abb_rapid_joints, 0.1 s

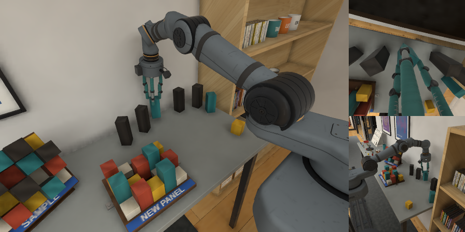R joints -10 12 63 41 -23 80 -79, 761 9 130, 13 0 -99, 80 -59 11, 52. Torso joints 832. Base. Camera 89 398 557, 65 -50 -57, -63 -77 -5
MoveAbsJ [-9.9,11.9,63.2,41.4,-22.5,80.1,-78.8], vmax, fine, tool0;
g_MoveTo 52.1;
Set_torso [832.3];
Set_base [0.0,0.0,0.0];

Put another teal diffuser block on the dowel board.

MoveAbsJ [-7.1,8.1,60.6,36.8,-26.1,89.2,-81.3], vmax, fine, tool0;
g_MoveTo 31.9;
Set_base [-0.1,0.0,0.0];
